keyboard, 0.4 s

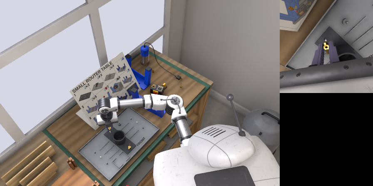R -227 1309 792, -1 100 2, 98 1 22, 14. Base. Camera 1392, -3 78 62, 100 4 0

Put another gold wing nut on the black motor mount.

> a2 f17 s2 k1 l1 x14
